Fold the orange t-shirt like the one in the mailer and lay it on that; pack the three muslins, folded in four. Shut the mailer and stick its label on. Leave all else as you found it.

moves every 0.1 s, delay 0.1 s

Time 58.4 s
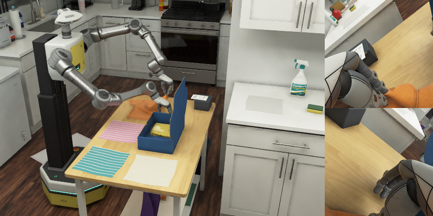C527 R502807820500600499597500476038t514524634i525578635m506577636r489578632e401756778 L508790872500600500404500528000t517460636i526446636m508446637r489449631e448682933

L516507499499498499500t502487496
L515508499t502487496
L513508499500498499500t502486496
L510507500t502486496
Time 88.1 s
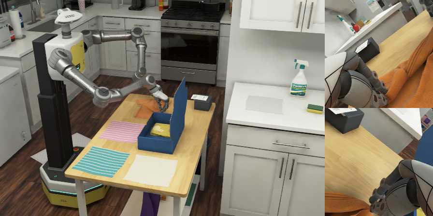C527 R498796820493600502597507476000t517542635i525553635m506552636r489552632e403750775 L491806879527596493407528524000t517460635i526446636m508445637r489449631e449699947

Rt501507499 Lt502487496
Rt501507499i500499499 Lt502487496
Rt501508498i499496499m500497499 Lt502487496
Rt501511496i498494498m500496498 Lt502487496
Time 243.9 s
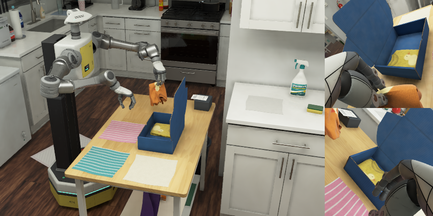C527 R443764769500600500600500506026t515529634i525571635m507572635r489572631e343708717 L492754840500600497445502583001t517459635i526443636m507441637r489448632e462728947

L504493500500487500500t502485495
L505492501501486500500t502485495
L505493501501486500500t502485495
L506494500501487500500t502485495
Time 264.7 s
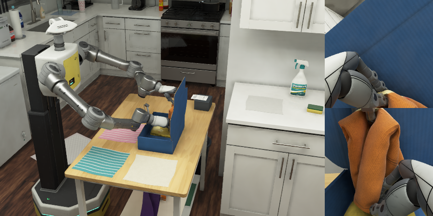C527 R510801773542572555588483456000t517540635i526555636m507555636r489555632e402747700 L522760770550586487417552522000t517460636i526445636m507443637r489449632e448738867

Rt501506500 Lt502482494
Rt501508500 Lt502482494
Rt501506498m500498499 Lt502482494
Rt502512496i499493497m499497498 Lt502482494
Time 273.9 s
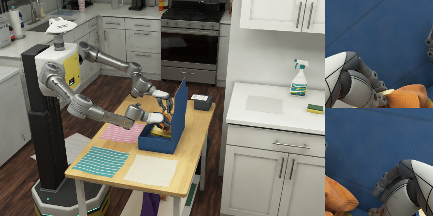C527 R498779737535587534594467489020t516532634i525569635m506569635r489569631e390712674 L506774774530595492408531524000t517460636i526445636m507443637r489449632e446743871

R484482496490490502500 L494504503500500503500t502482495
R484483497491490503500 L494504503501500503500t502482495
R483484497492489504500 L494504502501500503500t502482494
R483485497492489505500 L495504502501500502500t502482494
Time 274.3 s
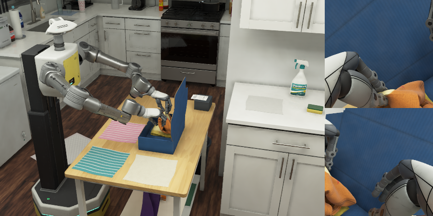C527 R492773735529592527595469505020t516532634i525569635m506569635r489569631e388697672 L504776775527596493407528524000t517460636i526445636m507443637r489449632e445744871

R483486497492489506500 L495504502501500502500t502482494
R483486498492489506500 L495504502501500503500t502482494
R483486498492489505500 L495504502500500503500t502482494
R482487499492489505500 L495504503500500503500t502482494
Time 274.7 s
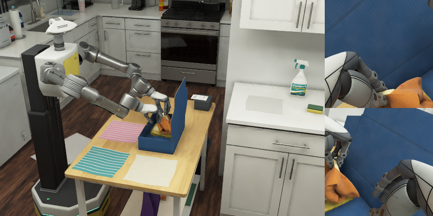C527 R484768733518596520595477523020t516532634i525569635m506569635r489569631e387682674 L502779775523597494406524525000t517460636i526445636m507443637r489449632e445744871

R481488500492489506500 L495504503501500503500t502482494
R482489500492489506500 L495504502501500503500t502482495
R482490500492489506500 L495504502t502482495
R481492500492489505500 L496504502500500502500t502482494
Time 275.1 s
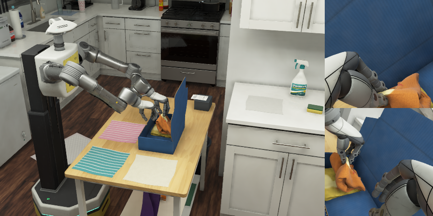C527 R476763732508599510590489542020t516532634i525569635m506569635r489569631e386667679 L500781776519598495405520525000t517460636i526445636m507443637r489449632e445745871

R482493501492490505500 L496504502501500503500t502482494
R484495501493492505500 L496503501t502482494e502497499
R488496502495493504500 L497501501500500502500t502482494
R492498502497496503500 L498500502t502482494
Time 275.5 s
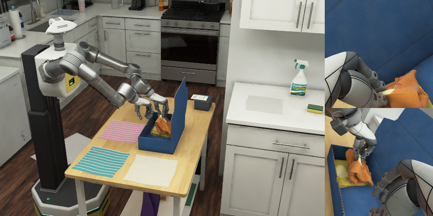C527 R469762731502600502585498552020t516532634i525569635m506569635r489569631e386658684 L498783776516599496405517525000t517460636i526445636m507443637r489449632e445745871

R496498501498498501500 Lt502482494
Lt502482494
Lt502482495
Lt502482495
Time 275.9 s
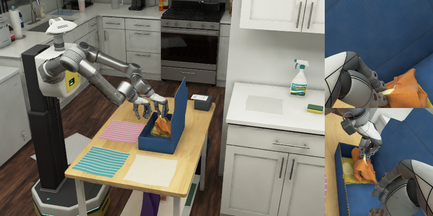C527 R468761731500600500583500555020t516532634i525569635m506569635r489569631e386657685 L498783776515599496404516525000t517460636i526445636m507443637r489449632e445745872

L499500501t502481494
L497502502500500501500t502482494
L495504502501500503500t502482494
L493505503501500504500t502482494
L492507503501500504500t502482494
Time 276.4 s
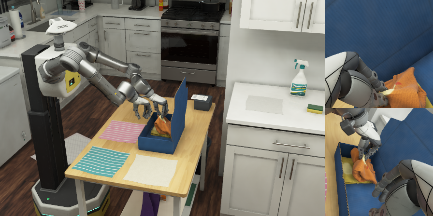C527 R468761731500600500583500555020t516532634i525569635m506569635r489569631e387657685 L497784776512599497404513525000t517460636i526445636m507443637r489449632e445745872

L492509503501500504500t502482494
L493509503501500505500t502482494
L494509503502500505500t502482495
L494510503502500505500t502482495
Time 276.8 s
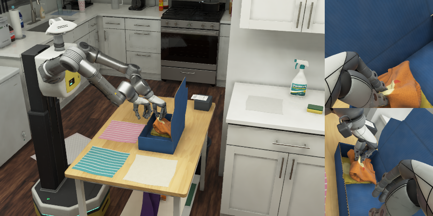C527 R468761731500600500583500555020t516532634i525569635m506569635r489569631e387657685 L494789777506600498403506525000t517460636i526445636m507443637r489449632e444747872

L494510502501500505500t502481494
L495510502501500505500t502482494
L496511502501500506500t502482494
L497511502501500506500t502482494
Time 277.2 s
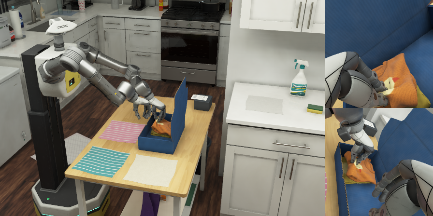C527 R468761731500600500584500555020t516532634i525569635m506569635r489569631e387657685 L491793778498600501403498525000t517460636i526445636m507443637r489449632e444748871

L497510502501500505500t502482494
L497508502501500504500t502482494
L498506502501500503500t502482494
L498504501t502482495
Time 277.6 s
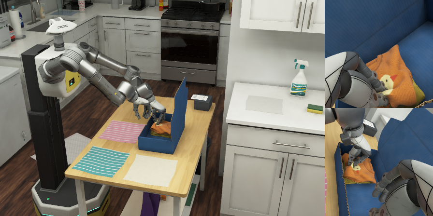C527 R468761731500600500584500555020t516532634i525569635m506569635r489569631e387657685 L490798778491600502404490525000t517460636i526445636m507443637r489449632e443749870

Lt502482495
L499500501t502481494
Lt502482494
Lt502482494
Lt502482494
Lt502482494
Lt502482494
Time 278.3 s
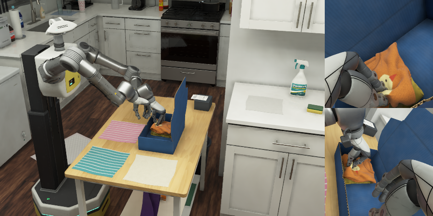C527 R468761731500600500584500555020t516532634i525569635m506569635r489569631e387657685 L490799778490599503404490525000t517460636i526445636m507443637r489449632e443749869

Lt502482495
L499500502500500501500t502481495
L499501502501500503500t502481494
L499502501501500503500t502481494e502495496
L499502500501500503500t502481494i498509497
L499502501501500504500t502482494
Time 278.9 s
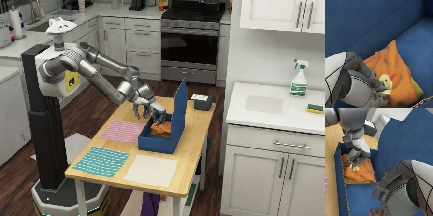C527 R468761731500600500584500555020t516532634i525569635m506569635r489569631e387656685 L490800778487599504404486525000t517460636i526445636m507443637r489449632e444748868

L499502501501500504500t502482494
L499501501500500503500t502481494
L499500501t502481494
Lt502481494
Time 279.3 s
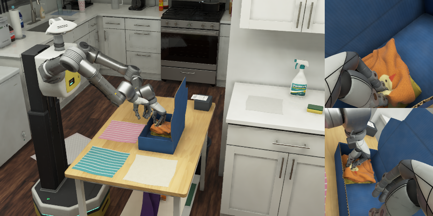C527 R468761731500600500583500555020t516532634i525569635m506569635r489569631e387657685 L490801778482598505405481525000t517460636i526445636m507443637r489449632e444747867

Lt502481494
Lt502481494
Lt502481494
Lt502481494
L500500502t502481494
Lt502481494
L499500502t502481494
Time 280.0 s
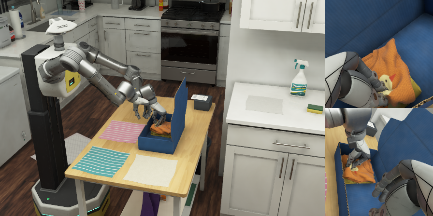C527 R468761731500600500584500555020t516532634i525569635m506569635r489569631e387657685 L490801779482598505405481525000t517460636i526445636m507443637r489449632e444747868

Lt502481494
Lt502481494
Lt502481494
Lt502487495i498504498m499504497r500496500
Lt500499497i499493500m499494498r500489500
L498499501501500501500t499508498i499491499m500489498r500486500
L497499501t499510499i500485499m500487499r500484500
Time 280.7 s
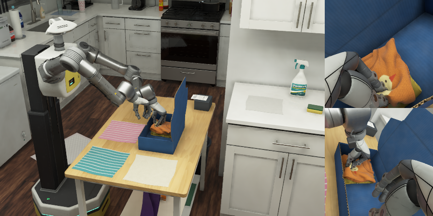C527 R468761731500600500584500555020t516532634i525569635m506569635r489569631e387657685 L490801779482598505405481525003t517460635i525442636m506439635r489441631e444747868

L497499501t498509500i500485499r500490500
Lt499504500i499487499m500496500
L498499502500500501500t500501500i499491500
hold
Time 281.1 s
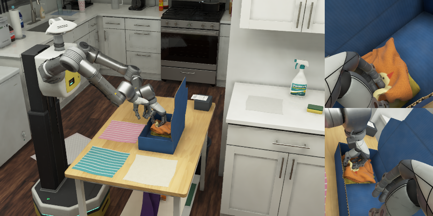C527 R468761731500600500583500555020t516532634i525569635m506569635r489569631e387657685 L489801779481598505405480525026t515470634i524427634m507429635r489429631e444747868

Lt500499500
Li501499501
Li501500501
Li501501501
Li501502501
L499499501
L499497501i500502501
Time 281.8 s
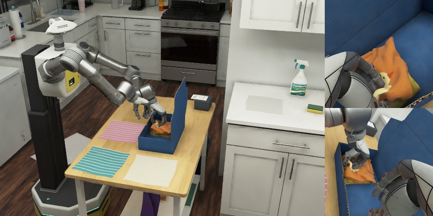C527 R468761731500600500583500555020t516532634i525569635m506569635r489569631e387657685 L489801779480598506405479525025t515469634i525427636m507429635r489429631e444747868

L499493501500500499500
L499489501499500498500i500502500
L500486501499500498500
L500484501499500498500
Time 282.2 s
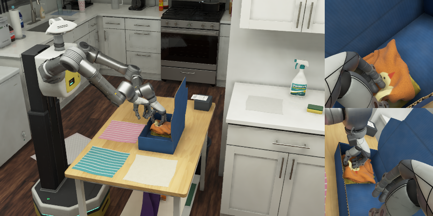C527 R468761731500600500583500555020t516532634i525569635m506569635r489569631e387657685 L489798779482598505405481525024t515469634i525429636m507429635r489429631e445746868

L500483500499500498500
L501483501500500498500
L501484501500500498500
L500486501499500498500
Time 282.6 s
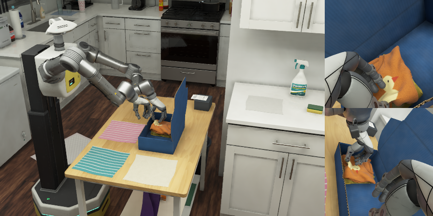C527 R468761731500600500584500555020t516532634i525569635m506569635r489569631e387656685 L489791779485599504404484525024t515469634i525429636m507429635r489429631e446744869

L500490501499500498500
L500494501
L499498501
hold
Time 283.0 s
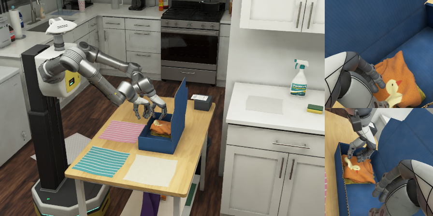C527 R468761731500600500584500555020t516532634i525569635m506569635r489569631e387656685 L490788779487599503404486525024t515469634i525429636m507429635r489429631e446743869

hold
L500501501501500502500t500499500i500503499r500502500
L502503500501500504500t501496500i500507499m500504500r500505500
L503503500501500504500r500505500
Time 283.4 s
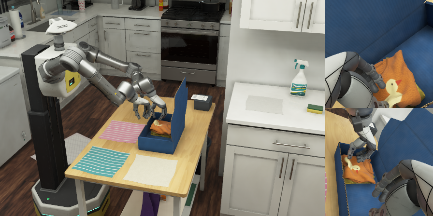C527 R468761731500600500584500555020t516532634i525569635m506569635r489569631e387656685 L490789779484599504405483525020t516468634i525433635m507430635r489431631e446742868

L502504500501500504500t501496500i500504500m500504500r500505500
L502504500501500505500t501496500i500504500m500504500r500505500
L502503500501500504500i500504500m500504500r500505500
Lt501496500i500504500m500504500r500506500
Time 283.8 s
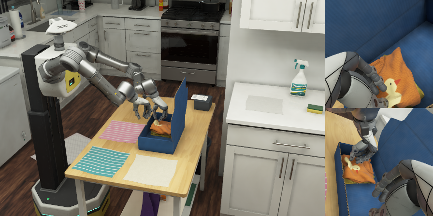C527 R468761731500600500583500555020t516532634i525569635m506569635r489569631e387656685 L491791778477597506406476525009t516463634i525439635m507436635r489438632e446742866

L500499501500500501500t501496500i500504500m500504500r500506500
Li500504500m500504500r500505500
Lt501496500i499504500m500504500
L499500501m500504500
